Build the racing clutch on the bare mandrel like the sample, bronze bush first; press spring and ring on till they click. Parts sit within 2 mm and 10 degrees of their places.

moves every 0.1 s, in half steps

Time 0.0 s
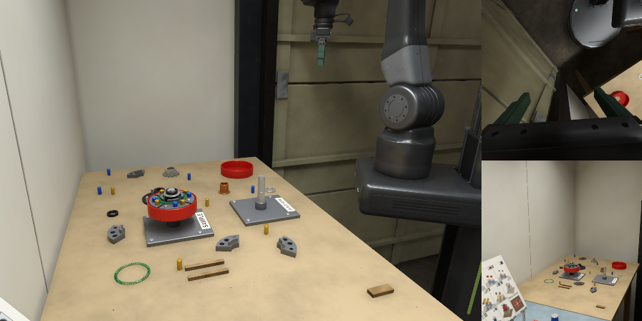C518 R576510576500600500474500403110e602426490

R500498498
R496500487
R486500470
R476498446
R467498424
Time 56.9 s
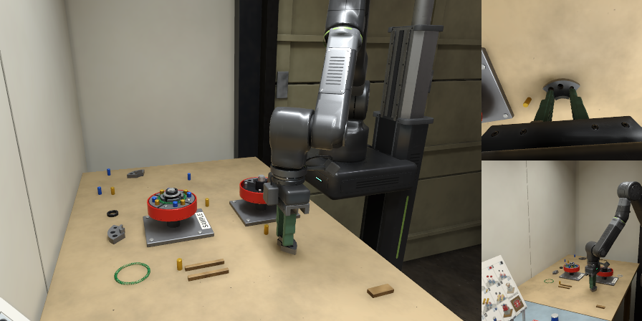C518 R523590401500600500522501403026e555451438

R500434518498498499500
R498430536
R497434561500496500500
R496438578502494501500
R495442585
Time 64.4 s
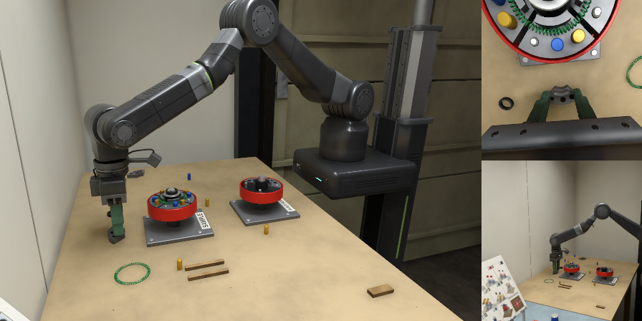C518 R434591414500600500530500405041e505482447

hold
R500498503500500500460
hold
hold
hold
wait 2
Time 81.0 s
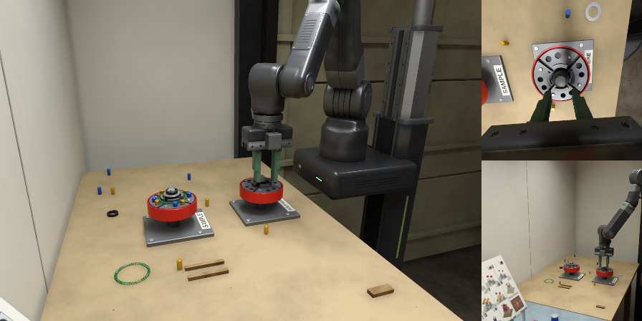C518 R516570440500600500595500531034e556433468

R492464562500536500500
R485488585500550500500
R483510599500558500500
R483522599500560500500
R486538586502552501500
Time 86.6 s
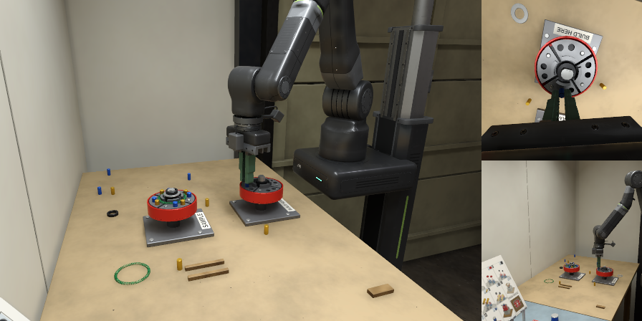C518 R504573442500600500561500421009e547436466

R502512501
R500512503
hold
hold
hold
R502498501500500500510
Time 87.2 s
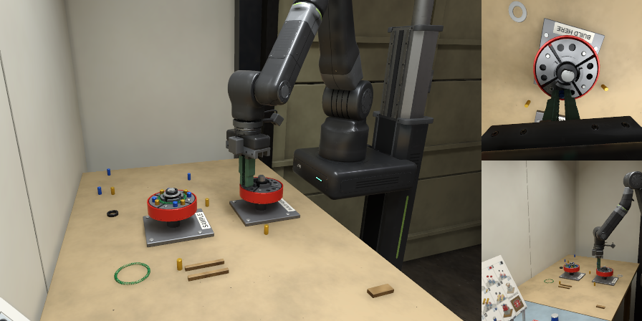C518 R504576442500600500561500421009e546438465

R502498501500500500506
hold
hold
R502490501
R502472501
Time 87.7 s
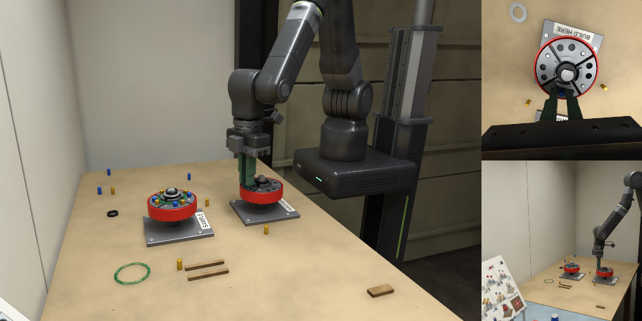C518 R504574442500600500561500421015e547437465

R495458512
R482454527500502500500
R466470548
R452500567500502500500
R444518576500504500500
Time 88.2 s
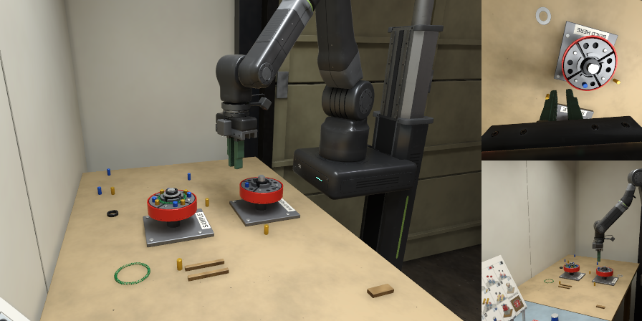C518 R496568453500600500559500420015e547434474

R443522578
R445522579502504501500
R443524580
R442524579502502501500
R443522578502504501500
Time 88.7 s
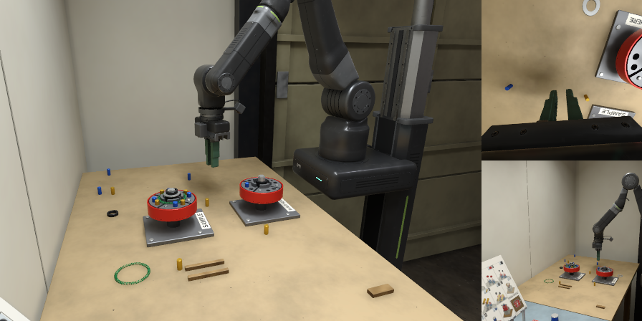C518 R480575475500600500557500418015e532438480

R443522578
R445522579500504500500
R446522577
R448520572502502501500
R457516561502502501500
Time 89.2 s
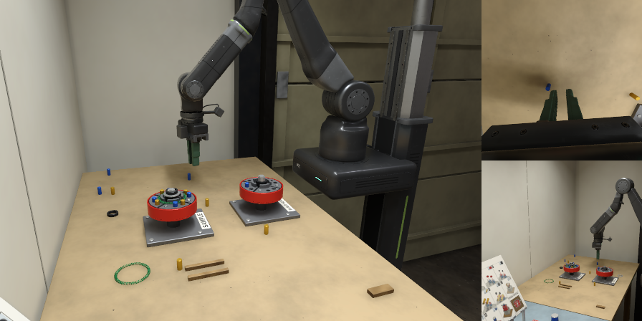C518 R464581495501600500555499416015e518445490

R470512543502502501500
R483506525
hold
hold
R501498498
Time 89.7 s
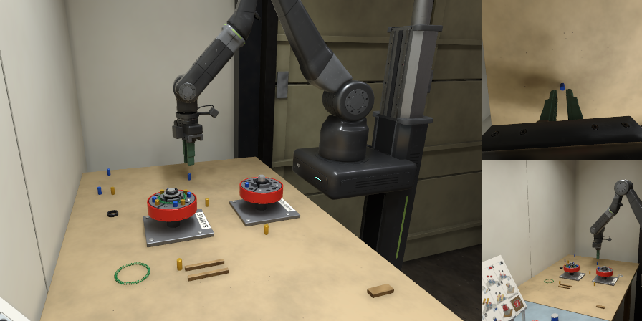C518 R461582500500600500554500416015e514448493

hold
R503510500500500500511
R503528500
R503538500
R503538500
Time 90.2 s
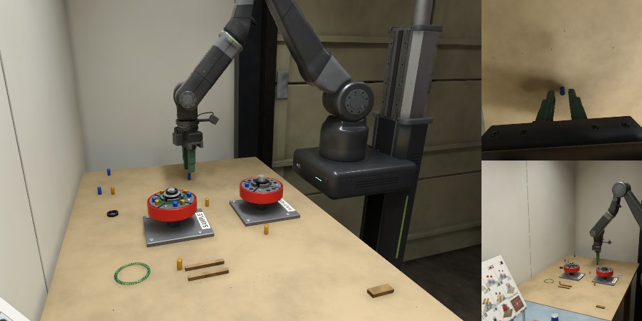C518 R461589500500600500554500416026e511451493

R503526500
R503512500
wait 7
R501498498
hold
R503498500
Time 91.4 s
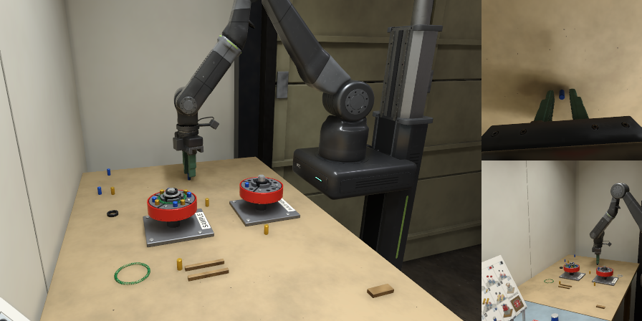C518 R461591500500600500554500416026e508453492

hold
hold
R501498498500502500474
hold
hold
hold
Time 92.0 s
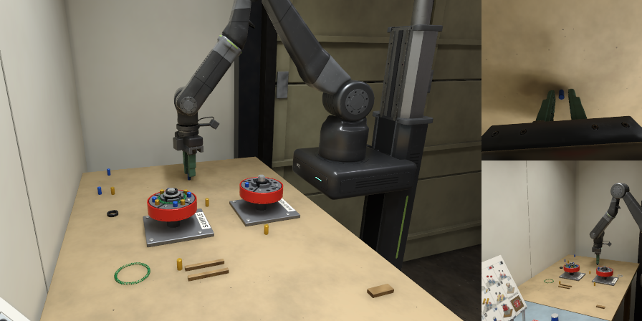C518 R461591500500600500553500415011e508453492

hold
hold
R502496501
R502478501
R504456498
R519442487
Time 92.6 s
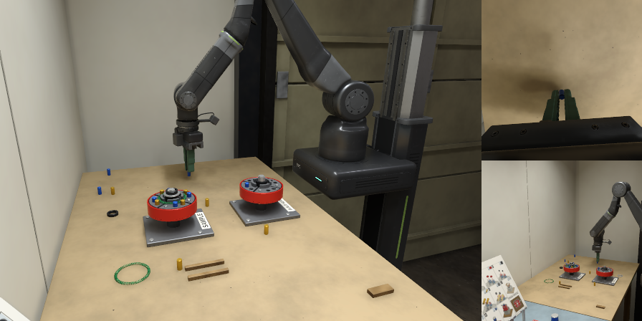C518 R461588500500600500553500415009e512450492

R535438472
R556450454
R574466440500502500500
R582472433500504500500
R585474433
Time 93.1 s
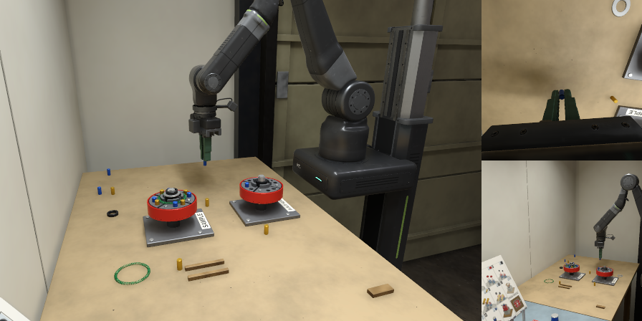C518 R477574487500600501552501415009e529438487

R585474433498502499500
R583474432498502499500
R583474432498502499500
R582474433498504499500
R583472435
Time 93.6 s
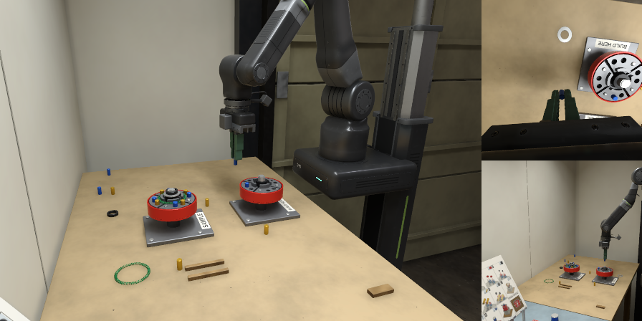C518 R498568470500600501550501414009e549431482

R585474433498502499500
R582482433498502499500
R575490438498502499500
R559500451498502499500
R539506468
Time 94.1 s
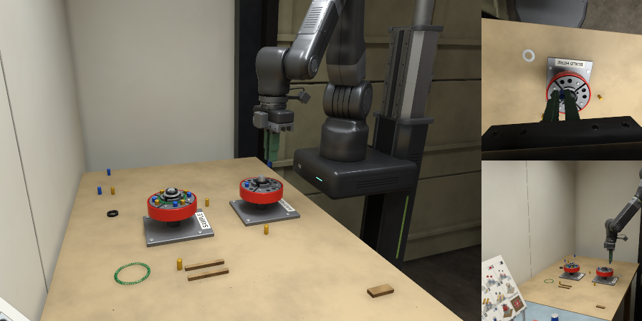C518 R520563452499600501548501412009e563428480

R517506483
hold
R500500500
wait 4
R499500502
hold
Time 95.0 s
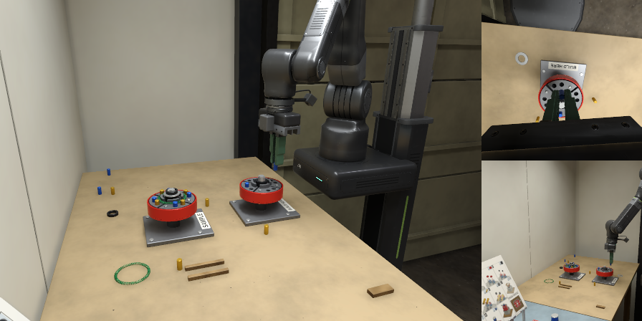C518 R523564449500600500548500412009e564428479

hold
hold
R502514501
R502530501
R502534501
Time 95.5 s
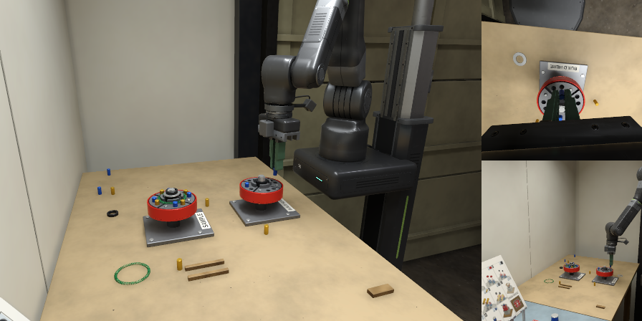C518 R523567449500600500548500412009e562429476

R502528501
R502520501
R502512501
R502510501
R500510500
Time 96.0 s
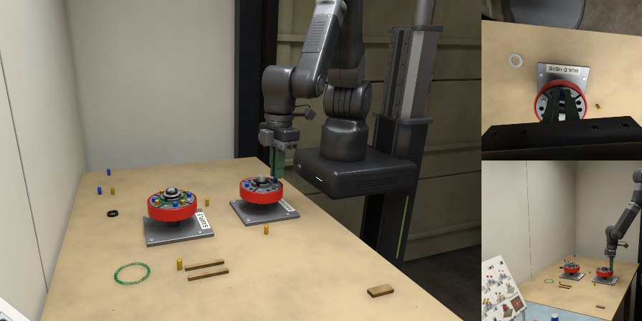C518 R524573449500600500548500412009e558431471

R499512502
R500514503
R502510501
hold
hold
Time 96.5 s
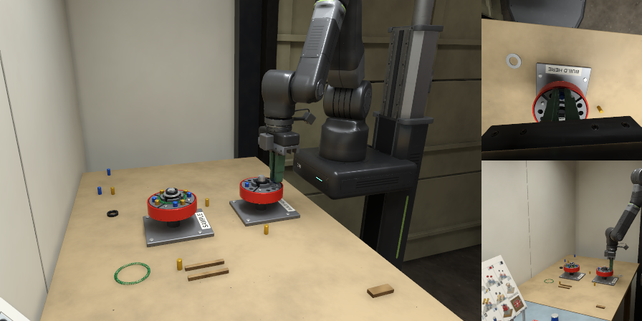C518 R523576449500600500548500412009e556433468

hold
R502500501500500500510
R502500501500500500506
hold
hold
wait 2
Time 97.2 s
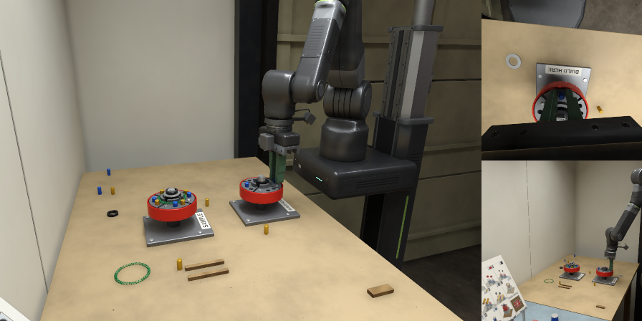C518 R524576449500600500548500412015e557433468

R500492503
R500472503
R492456503500502500500
R468454506
R440464511500504500500
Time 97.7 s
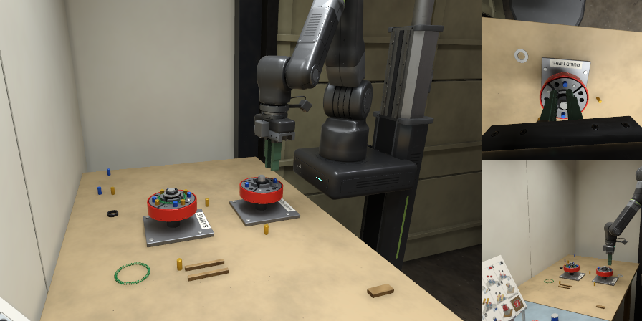C518 R519567450500600500547500412015e560430475

R417486516500506500500
R402506518500506500500
R396514519500506500500
R398514520502506501500
R398514520502506501500
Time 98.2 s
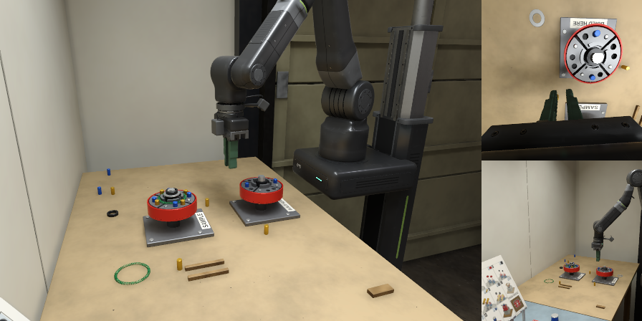C518 R494568454501600500542500409015e544434475

R398514520500508503500
R398516520500508503500
R401514520500506500500
R401514520500506500500
R401514520500506503500
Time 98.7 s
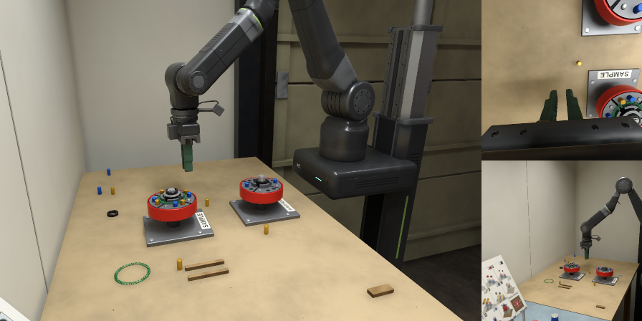C518 R463573460501600500535500406015e525444474

R401514520500506503500
R399514518500506500500
R399514518500508500500
R401514520500508503500
R401512520500506503500
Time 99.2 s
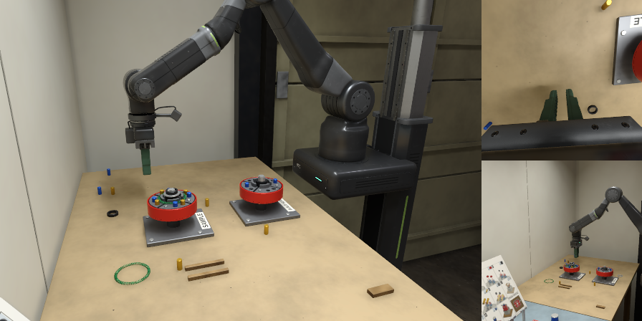C518 R435577465500600500529500404015e508458475

R401512520500506500500
R401514520500506500500
R402514518500506503500
R406514516500506503500
R416512517499506502500
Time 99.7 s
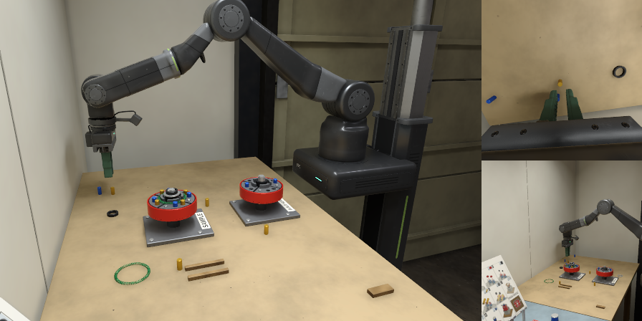C518 R407581470500600500523500403015e491479478

R437508511499504502500
R462502507
R485500502502502501500
hold
hold
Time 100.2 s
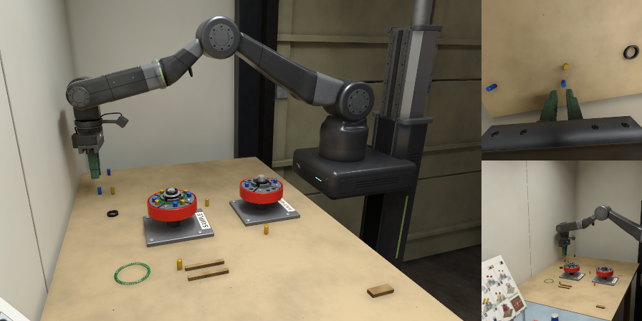C518 R400582471500600500521500402015e486489478

hold
hold
hold
R503496500
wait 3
R507510498500500500511
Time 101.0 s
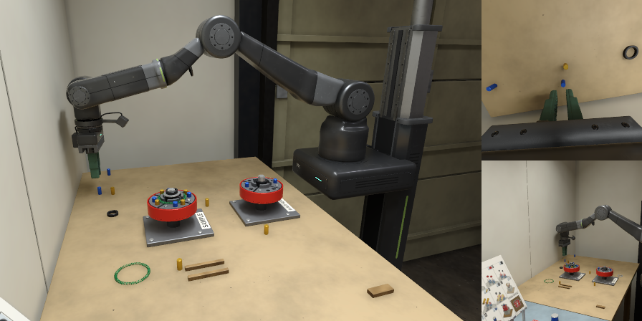C518 R400582471500600500521500402015e486489478

R513520498
R513528498
R508530499
R504528501
R502520501
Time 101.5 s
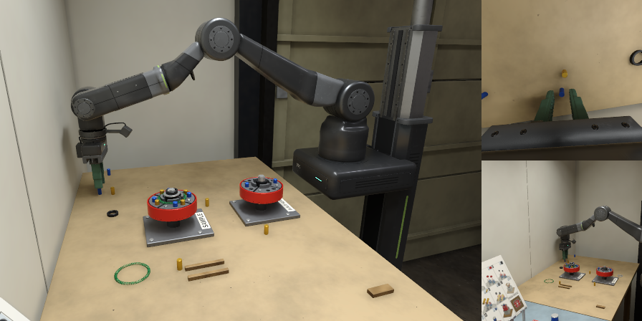C518 R402589471500600500521500402026e485491478

R502510501
hold
hold
R503498500499500502475
hold
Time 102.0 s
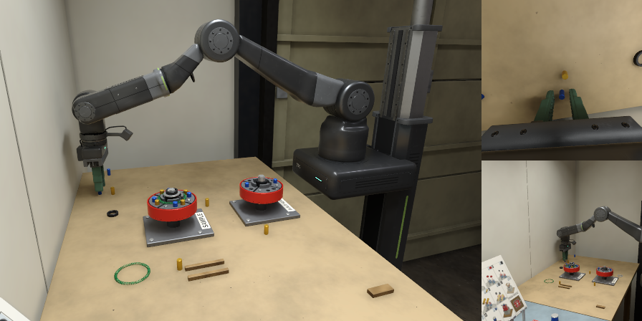C518 R402591471500600500521500402026e485491478

R502498501500500500500
hold
hold
hold
R503496500
R503480500
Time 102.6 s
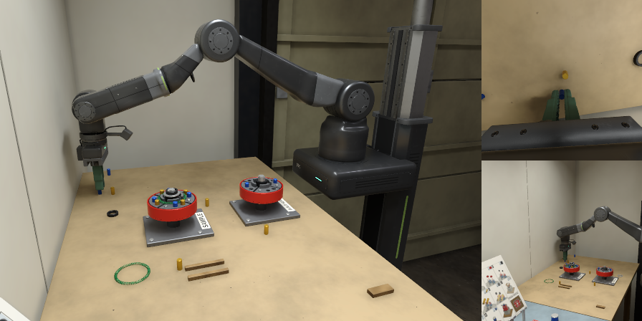C518 R402591471500600500521500402009e485491478

R504460498
R518444494500504500500
R535440491500510500500
R564454481500518500500
R589472474500524500500
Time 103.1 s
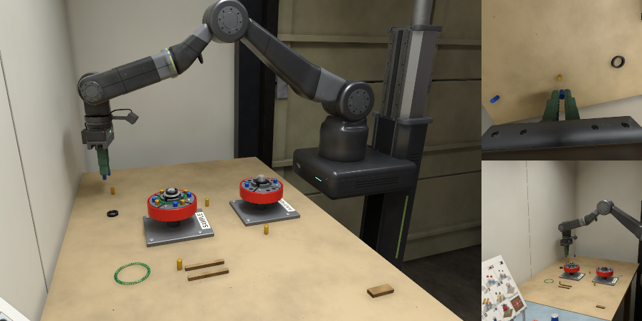C518 R410578468500600500514500401009e492477477

R597480471500526500500
R599482472498528499500
R600482470500528497500
R600482470501526498500
R599482472500526500500
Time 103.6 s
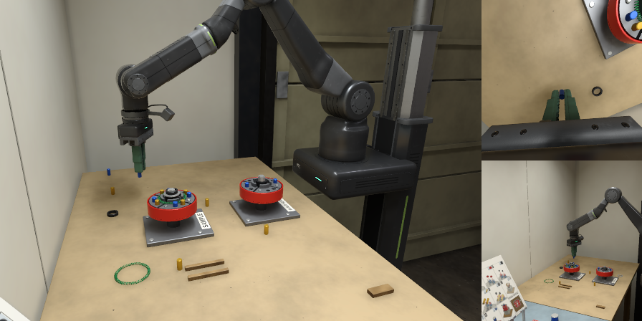C518 R437574460500600500488500401009e509458474

R599482472498528499500
R597484471498528499500
R597484471501528498500
R599482472501526498500
R599482472498526499500
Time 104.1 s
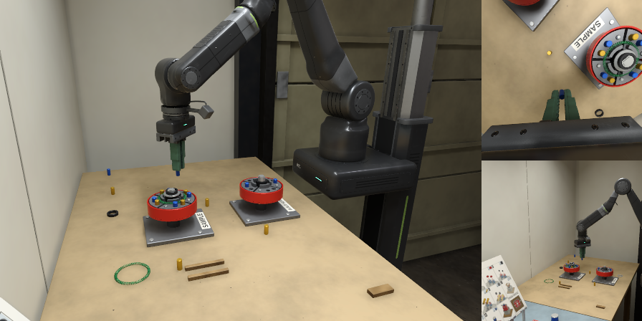C518 R464569452500600501462500408009e527445471

R599482472498528499500
R599484472500528500500
R599484472500526500500
R599482472498526499500
R599484472498528499500
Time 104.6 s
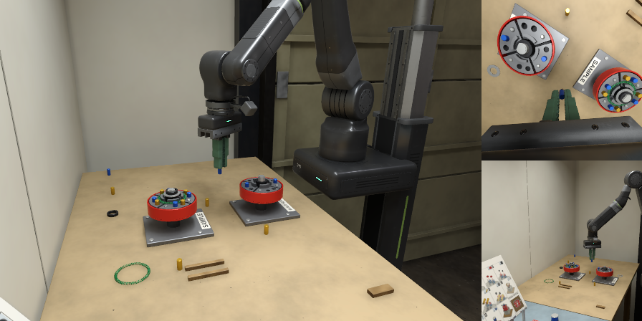C518 R491565444499600500439500421009e545435471

R597486473498528499500
R595490474498526499500
R588496476498524499500
R568502480501518498500
R543506487501512498500
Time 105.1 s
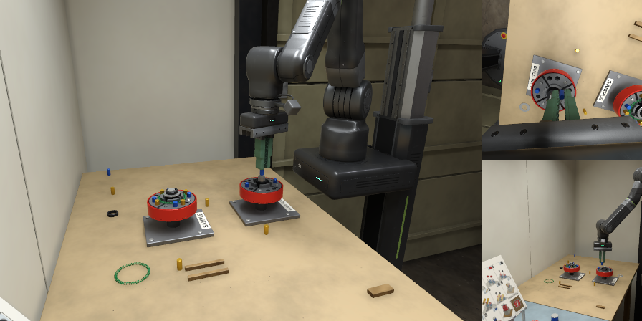C518 R515563437499600500422500437009e559431472

R521506494498506499500
hold
hold
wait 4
R500500503
hold
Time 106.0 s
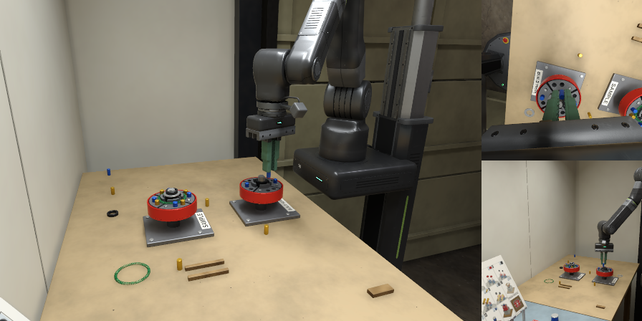C518 R518564436500600500421500439009e560431471

hold
hold
R502514501
R500530500
R500534500
R500528500
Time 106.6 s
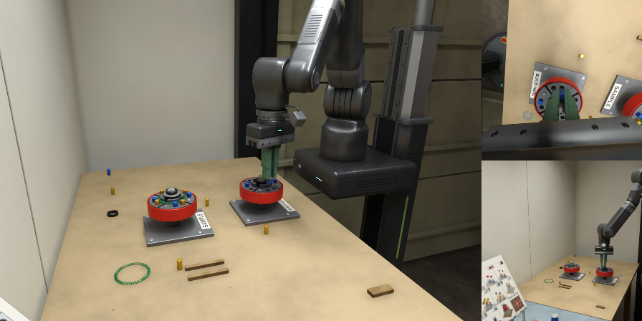C518 R518569436500600500421500439009e557433467

R502518501
R500512503
R500510503
R502510501
R500512500
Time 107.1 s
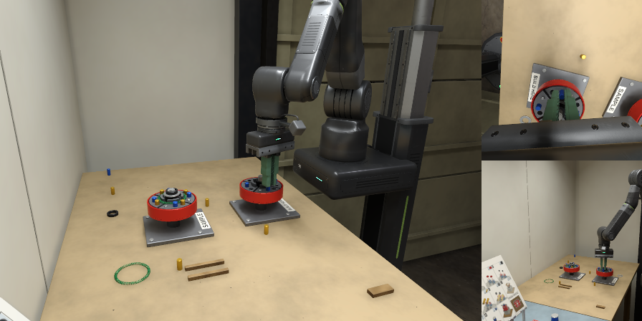C518 R518574436500600500421500439009e555435464

R500514500
hold
R500502503
hold
hold
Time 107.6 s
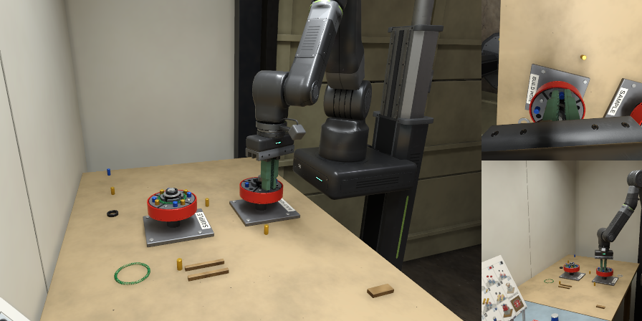C518 R518575435500600500421500439009e554436462

R500500503500502500510
R500500503500502500506
hold
hold
hold
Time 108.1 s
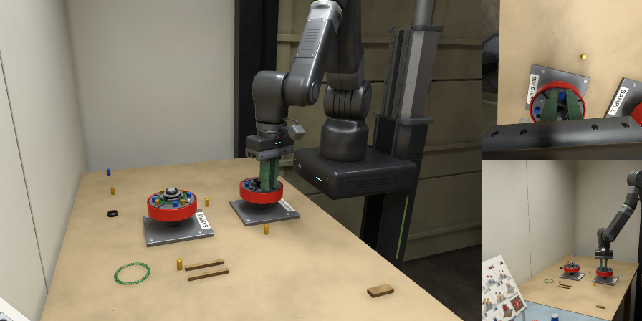C518 R518575436500600500420500440015e554436462

R502500501
R502488501
R502470501
R489456509
R469452521
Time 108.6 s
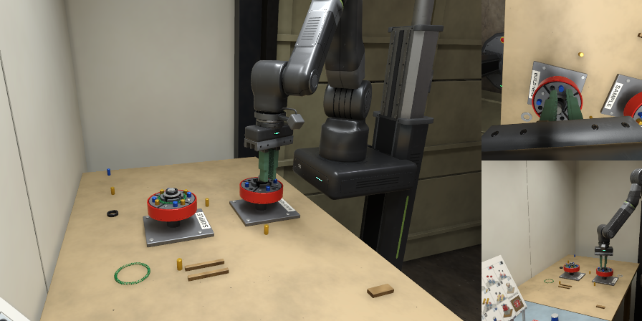C518 R517570436500600500420500439015e556433467

R444468534
R425492546
R414508553500502500500
R413512554
R413512554502502501500
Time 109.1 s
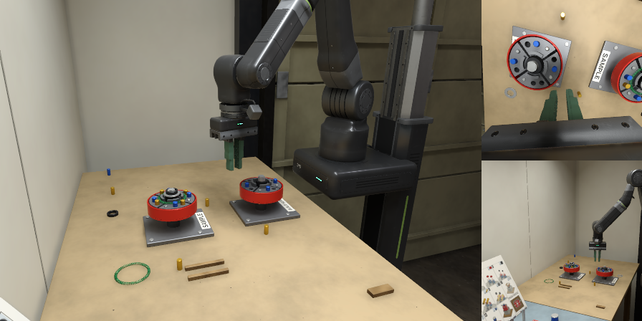C518 R494568449501600499420500440015e546434472

R413512554
R412512553502502501500
R412512553
R413512554
R413512554500502503500
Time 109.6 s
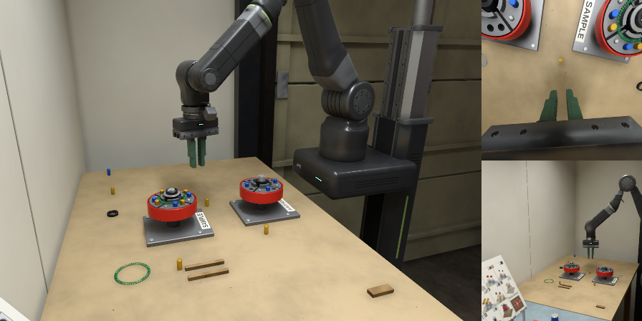C518 R469571464501600500419500441015e529441476

R413510554
R413510554500502500500
R416510554500502500500
R414512553502502501500
R414512553502502501500
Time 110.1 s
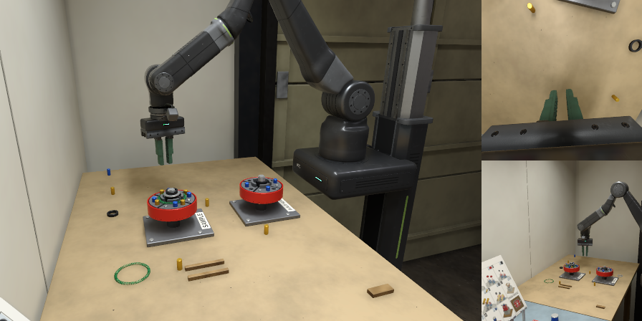C518 R445575479501600500418501443015e513451482

R414512553
R414510553500502503500
R416510551
R416510551500502500500
R414510553500502500500
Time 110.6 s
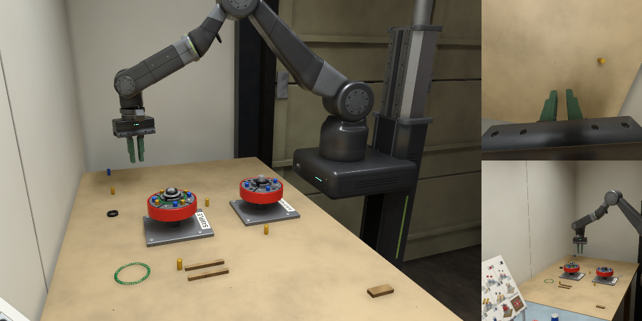C518 R421578493501600500417501445015e498465490

R414512553
R414512553500502503500
R416510551
R420508550500502500500
R433508540
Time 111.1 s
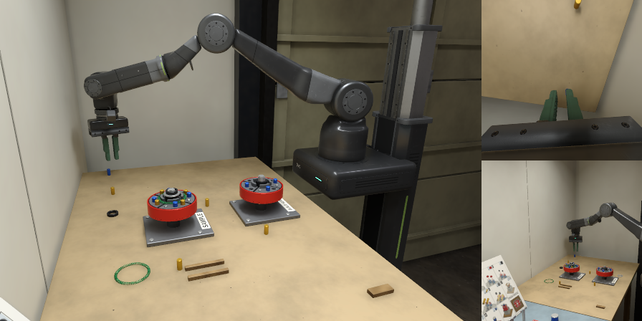C518 R399581506501600500416500446015e484486497

R451506529
R473502516
R491500508500502503500
hold
hold
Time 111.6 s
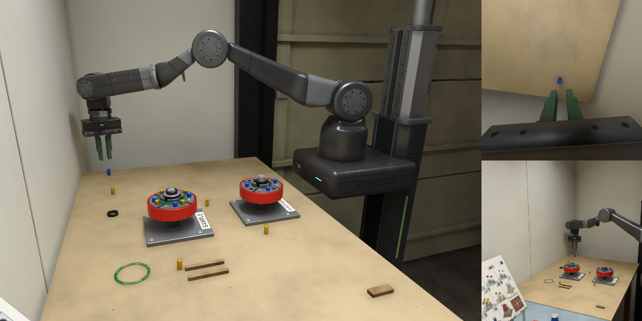C518 R392582511500600500415500447015e480496500

R503498497
hold
hold
R503496497
R504496495
hold
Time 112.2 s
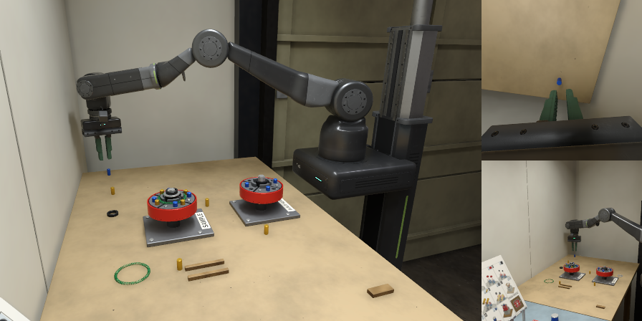C518 R392582510500600500415500447015e480496499

hold
hold
R505508497500500500511
R511520494
R511528494
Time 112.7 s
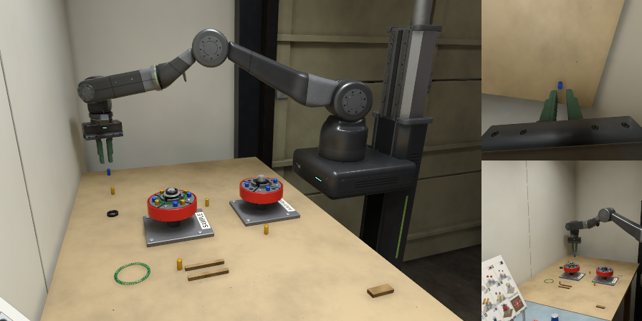C518 R393585510500600500415500447015e480496499

R508528497
R506526500
R504520498
R503512500
hold
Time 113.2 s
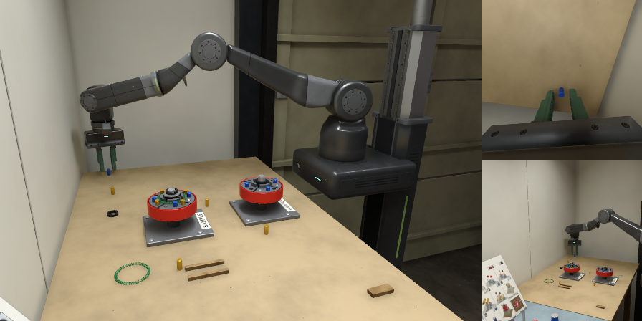C518 R394591509500600500415500447026e479498499

hold
hold
hold
hold
R503498500
hold
hold
R503498500500500500474
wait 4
